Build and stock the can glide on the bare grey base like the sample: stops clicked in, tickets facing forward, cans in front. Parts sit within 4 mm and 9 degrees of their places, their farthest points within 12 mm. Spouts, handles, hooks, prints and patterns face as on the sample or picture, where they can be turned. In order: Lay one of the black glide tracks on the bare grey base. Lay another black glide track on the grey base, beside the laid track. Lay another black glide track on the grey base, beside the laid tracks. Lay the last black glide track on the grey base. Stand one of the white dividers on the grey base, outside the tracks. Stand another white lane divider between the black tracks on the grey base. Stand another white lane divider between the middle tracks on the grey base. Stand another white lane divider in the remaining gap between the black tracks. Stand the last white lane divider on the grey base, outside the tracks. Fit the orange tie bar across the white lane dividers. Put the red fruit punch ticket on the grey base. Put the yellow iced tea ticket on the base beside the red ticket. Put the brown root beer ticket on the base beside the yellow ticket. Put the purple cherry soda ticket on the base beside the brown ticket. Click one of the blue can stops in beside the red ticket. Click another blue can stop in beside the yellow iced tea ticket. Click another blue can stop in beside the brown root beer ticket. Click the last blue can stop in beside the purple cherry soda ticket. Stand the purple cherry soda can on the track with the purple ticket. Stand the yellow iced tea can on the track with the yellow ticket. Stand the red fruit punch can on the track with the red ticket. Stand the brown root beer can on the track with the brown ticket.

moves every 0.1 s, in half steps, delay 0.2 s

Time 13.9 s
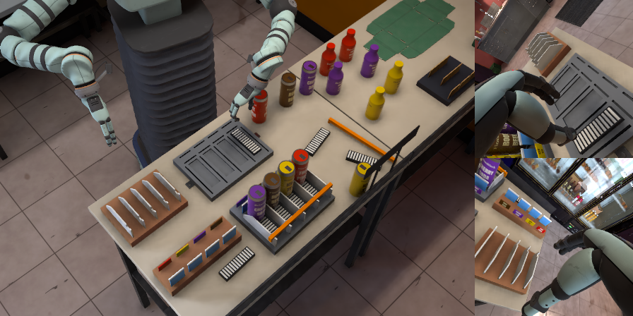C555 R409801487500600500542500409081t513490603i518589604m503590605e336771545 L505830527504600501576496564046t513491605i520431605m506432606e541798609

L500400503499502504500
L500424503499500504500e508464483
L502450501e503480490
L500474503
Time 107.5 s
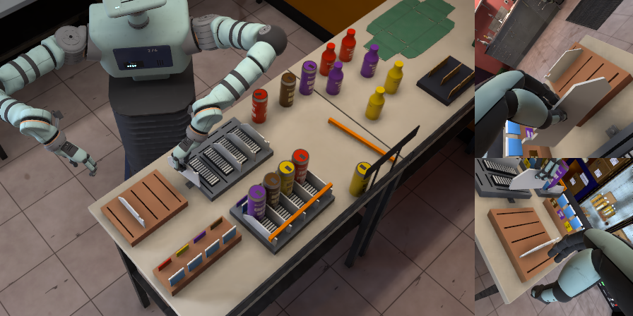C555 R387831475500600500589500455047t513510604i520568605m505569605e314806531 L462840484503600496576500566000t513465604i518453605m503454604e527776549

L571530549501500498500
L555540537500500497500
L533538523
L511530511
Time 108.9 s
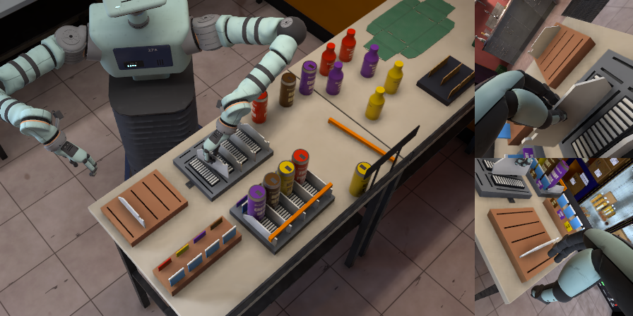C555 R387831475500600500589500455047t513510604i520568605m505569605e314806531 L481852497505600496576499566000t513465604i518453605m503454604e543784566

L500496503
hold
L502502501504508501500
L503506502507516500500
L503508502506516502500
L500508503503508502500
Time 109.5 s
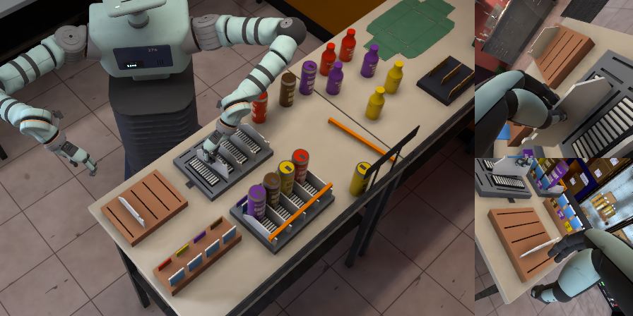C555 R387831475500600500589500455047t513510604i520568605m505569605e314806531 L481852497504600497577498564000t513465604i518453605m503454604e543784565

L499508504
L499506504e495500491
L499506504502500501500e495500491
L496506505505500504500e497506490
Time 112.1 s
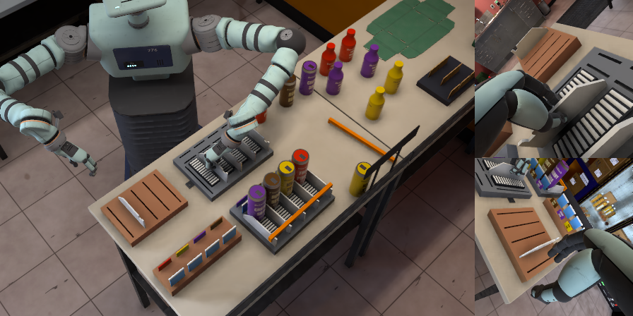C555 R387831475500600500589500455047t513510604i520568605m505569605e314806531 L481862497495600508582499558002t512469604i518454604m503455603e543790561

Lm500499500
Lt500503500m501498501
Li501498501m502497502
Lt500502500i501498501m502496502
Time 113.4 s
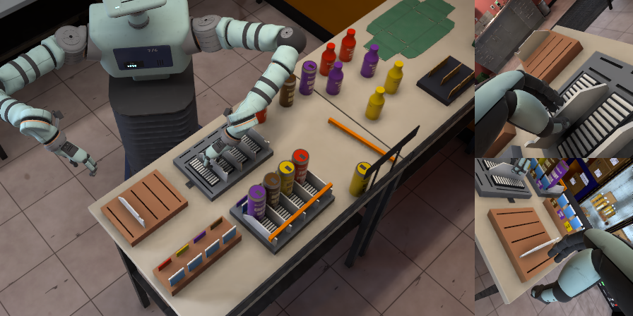C555 R388831475500600500589500455047t513510604i520568605m505569605e314806531 L481857497496600509582499558018t512476604i519445605m505445605e543789562

L429468455497496498500e448474440
L415484447497496498500e434476429
L410492446496496499500e430484431
L410494446496496499500
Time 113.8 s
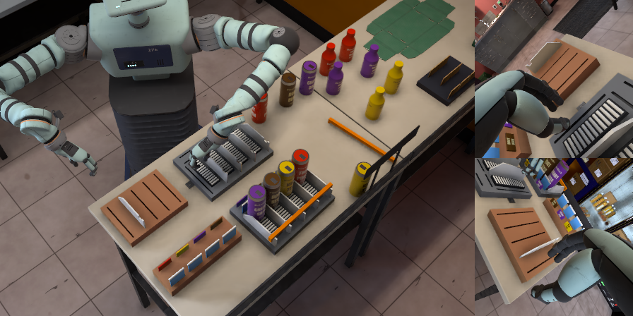C555 R388831475500600500589500455047t513510604i520568605m505569605e314806531 L469848490497600507581498559018t512476604i520445605m505445605e537784555

L413494446494496498500
L413496446494496498500
L410496446496496499500
L411496445496496499500e405510450
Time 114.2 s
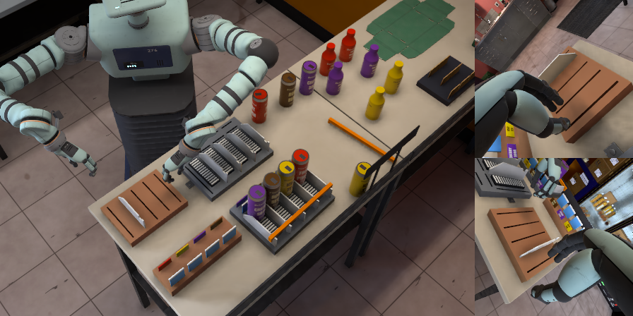C555 R387831475500600500589500455047t513510604i520568605m505569605e314806531 L450847477498600505579498561018t512476604i520445605m505445605e520781541

L413496446496494499500
L416500448493494500500
L424512452
L442524463496498499500
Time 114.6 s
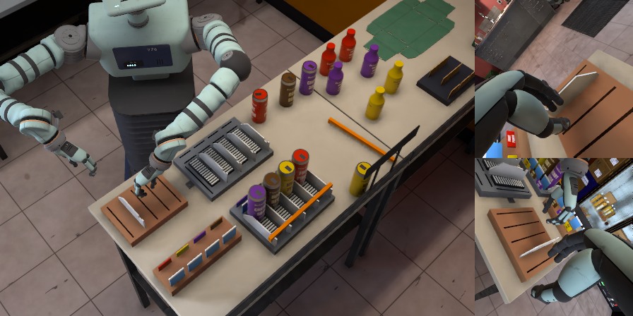C555 R387831475500600500589500455047t513510604i520568605m505569605e314806532 L430847464499600503577498564018t512476604i520445605m505445605e500782530

L464536478496498499500
L485540491
L498540499497498500500
L503536502
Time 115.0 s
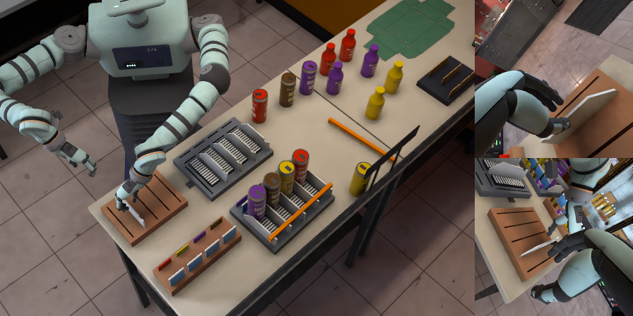C555 R387831475500600500589500455047t513510604i520568605m505569605e314806532 L418853457500600501576499565018t512476604i520445605m505445605e485791525

L502528504
L502514504e494508498
hold
hold
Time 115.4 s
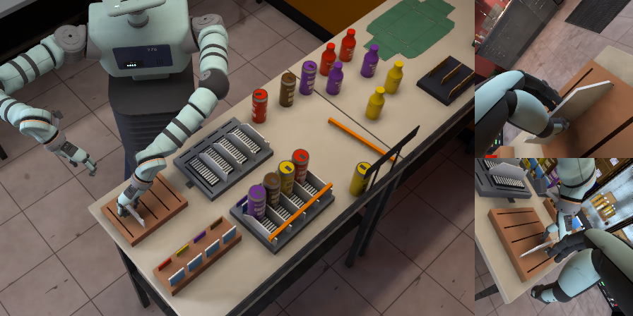C555 R387831475500600500589500455047t513510604i520568605m505569605e314806532 L418861457500600500576500566018t512476604i520445605m505445605e484795524

hold
hold
hold
L505498504
hold
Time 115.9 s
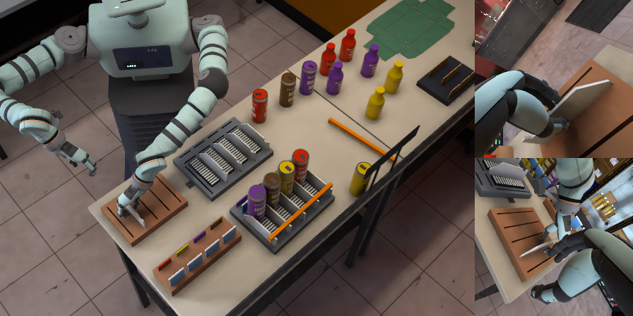C555 R387831475500600500589500455047t513510604i520568605m505569605e314806531 L419861457500600500575500566018t512476604i520445605m505445605e484794524

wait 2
Lt501493500i499504500m498504500
hold
Lt501493500m499505500
Lt501491498i499505499m500505499
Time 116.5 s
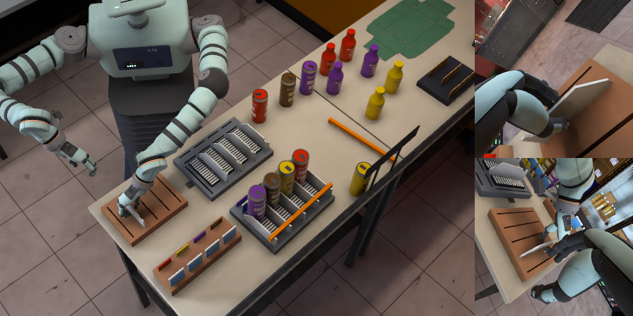C555 R387831475500600500589500455047t513510604i520568605m505569605e314806531 L419861457500600500576500566017t512475604i519445605m504445605e484794524

Lt501492498i499505499m500506498
Li499505499m500506498
Lt501492498i500505499m500505498
Lt501490497i500505499m501505499
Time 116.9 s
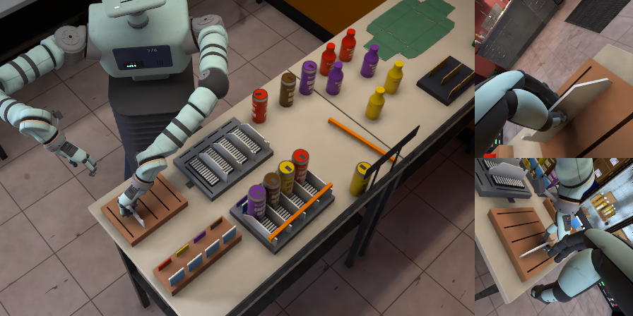C555 R387831475500600500589500455047t513510604i520568605m505569605e314806531 L419861457500600500576500566002t513466604i518451605m503452604e484794524

Lt501489497i500505499m501505499
Lt501487495i500506498m501506498
Lt501486495i499508497m500507497
Lt500486494m500507496
L502494504t500485494
L502480504
L503462502
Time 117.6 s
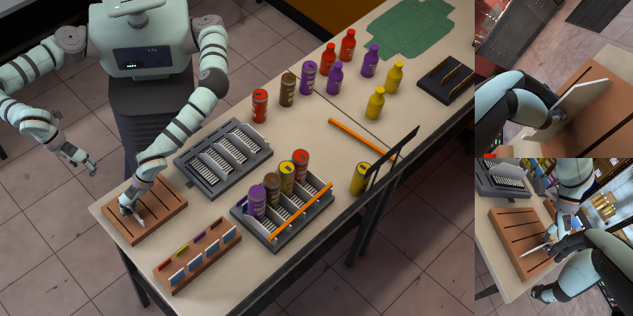C555 R387831475500600500589500455047t513510604i520568605m505569605e314806531 L419861457500600500576500566000t513465604i518453605m504453605e484794524

L510444507
L521434516
L548448532498500499500
L575466547e572454530
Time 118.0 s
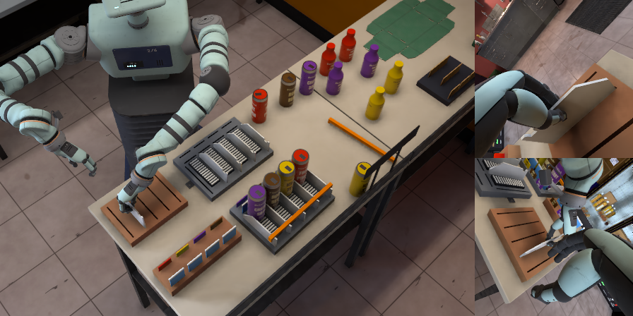C555 R387831475500600500589500455047t513510604i520568605m505569605e314806531 L420854457500600500576500566000t513465604i518453605m504453604e485790525

L590482557498500499500e580458537
L596490559e583466543
L596494559500500497500e580478544
L593494559498500496500e581484549
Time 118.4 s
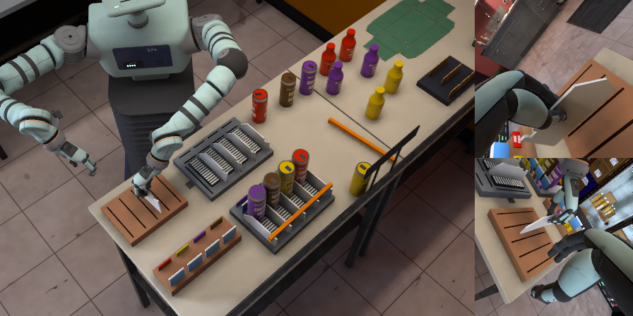C555 R387831475500600500589500455047t513510604i520568605m505569605e314806531 L434846466501600498575501566000t513465604i518453605m504454604e500779532

L593496559e580492554
L593498559500500497500e577500557
L584508555e567508551
L570518544500500497500e551512542
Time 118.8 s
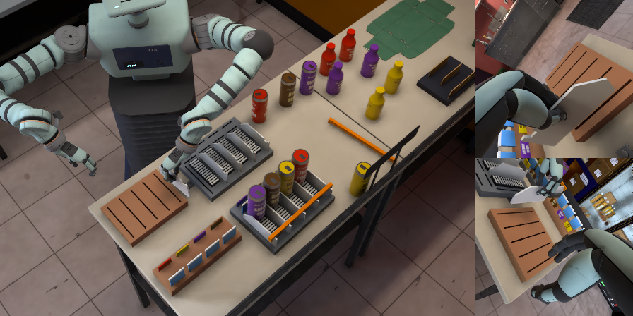C555 R387831475500600500589500455047t513510604i520568605m505569605e314806531 L454845478502600496575501566000t513465604i518453605m504454604e519774544

L543528526e528514519
L517530513
L505516506
hold
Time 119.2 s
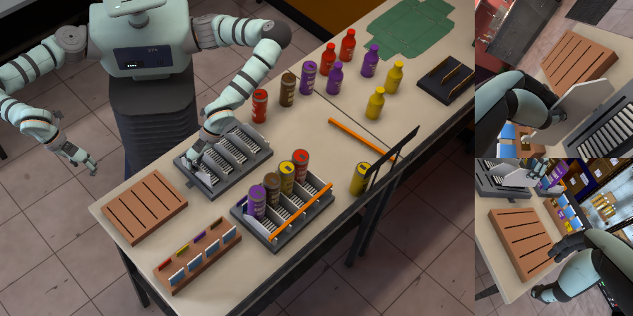C555 R388831475500600500589500455047t513510604i520568605m505569605e314807531 L469849487503600495575501566000t513465604i518453605m504454604e530776554

hold
hold
L499498502
L499500502500504500500
L502504504500506503500
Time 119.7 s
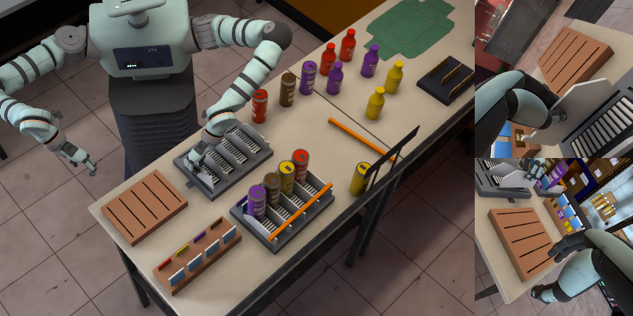C555 R387831475500600500589500455047t513510604i520568605m505569605e314806531 L470852487504600496575500566000t513465604i518453605m504454604e531776554

L505508504500508507500
L502508504
L502508504
L500506503
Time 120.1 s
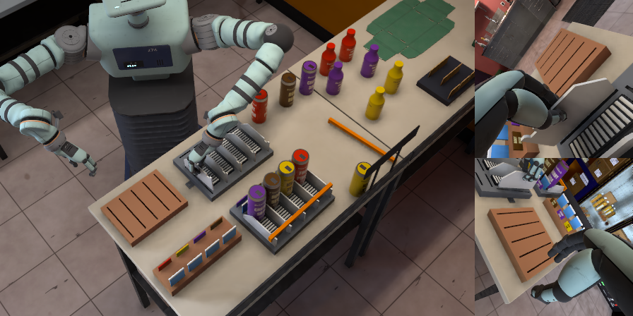C555 R387831475500600500589500455047t513510604i520568605m505569605e314806531 L470853487501600496578502562000t513465604i518453605m504454604e533779554

L498506503
L496506505503500502500
L498504506508500506500
L499506504510500510500
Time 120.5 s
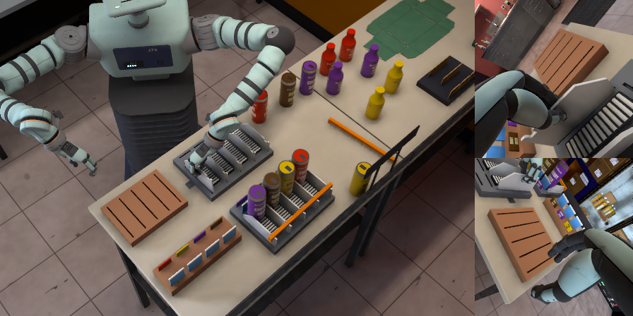C555 R387831475500600500589500455047t513510604i520568605m505569605e314806531 L470855488500600495578503562000t513465604i518453605m504454604e533781553

L498508506511500511500
L497510508510500507500
L495512506506500505500
L496512505
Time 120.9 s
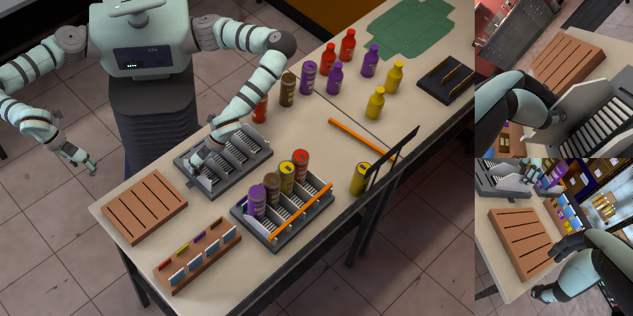C555 R387831475500600500589500455047t513510604i520568605m505569605e314806531 L470857488494600503578503562000t513465604i518453605m504454604e535785552

L499512504
L500512503
L502512501
L504516501
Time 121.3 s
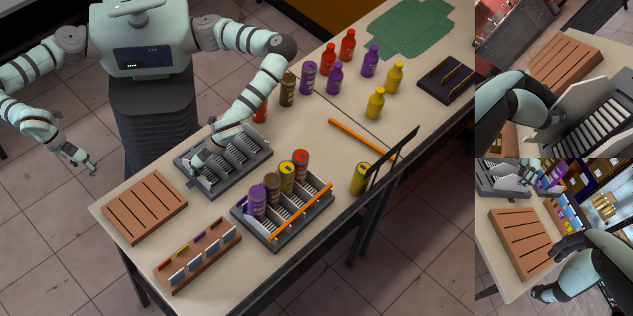C555 R387831475500600500589500455047t513510604i520568605m505569605e314806531 L469859489491599505578503563000t513465604i518453605m504454604e535787552

L506520499500500497500
L507522498498500496500t500488495i500505498
L501500498500500500500m500505497
hold
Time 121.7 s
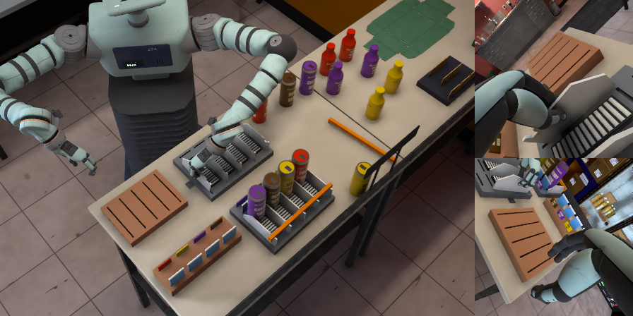C555 R387831476500600500589500455047t513510604i520568605m505569605e314806531 L469859488492600505578504563000t513465604i518453605m504454604e535788551

Li499506498
hold
hold
hold
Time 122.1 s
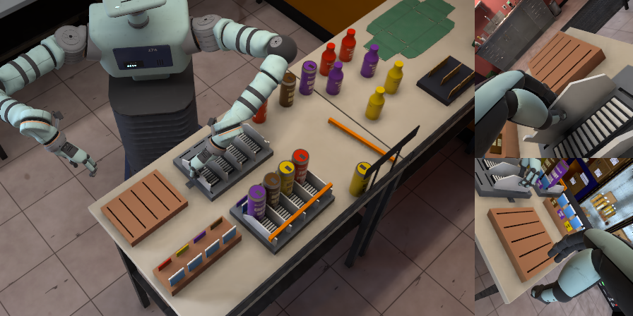C555 R387831475500600501589500455047t513510604i520568605m505569605e314807531 L469859488491599505578504563000t514464604i518453605m504453604e535788551

L502500504t500489496m500505497
L502498504t500495498i500503499m500502499
Lt500501500i500499500m501500500
L500498503t500501500m500499500
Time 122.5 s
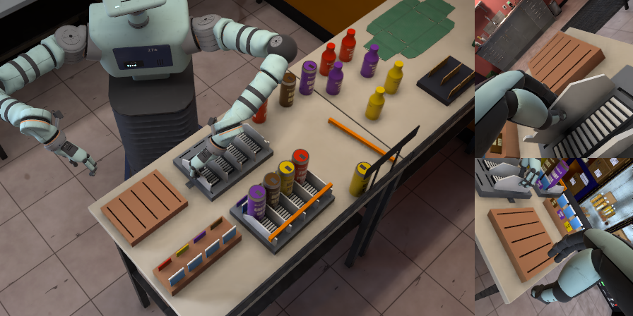C555 R387831475500600500589500455047t513510604i520568605m505569605e314806531 L469859488491600505578504563000t513464604i518453605m504453604e535788551

Lt500501500i500498500m500498500
Lt500502500i500498500m499498500
Lt500504500i499496500m499496500
Lt500508500i501494500m501494500
L499498502t500508500i502496500m501496501
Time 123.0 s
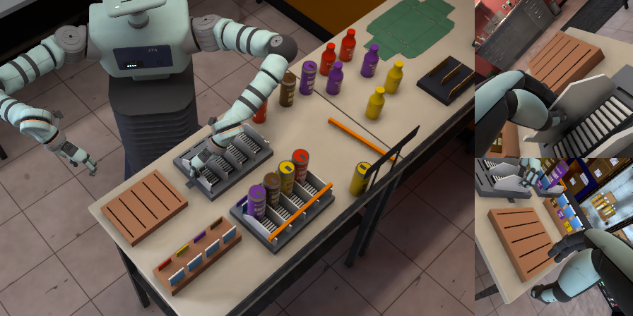C555 R387831475500600500589500455047t513510604i520568605m505569605e314806531 L469859488492600505578504563004t513467604i518450605m503450604e535787552

L496498502m502498501
hold
hold
hold
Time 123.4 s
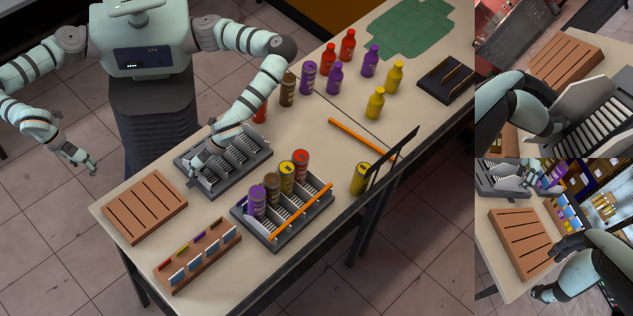C555 R387831475500600500589500455047t513510604i520568605m505569605e314806531 L469859488492600505578504562016t513474604i519445605m504445605e535787551

L500496500504498501500
L498494499510496500500
L497494498513494500500
L498494499511494499500
L499496502506498499500
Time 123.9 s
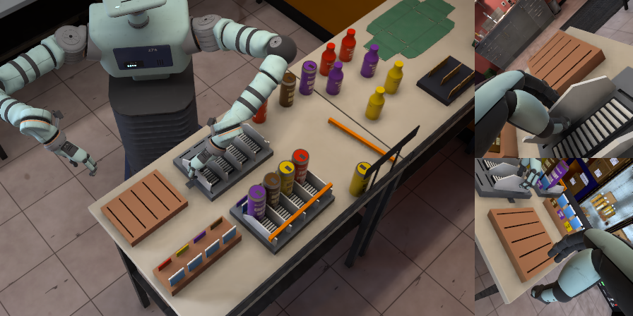C555 R387831475500600500589500455047t513510604i520568605m505569605e314806531 L469859488491599508577501564017t513475604i520445605m505445605e534787551

L499496502
hold
hold
Lt500495500i498503500m498504500
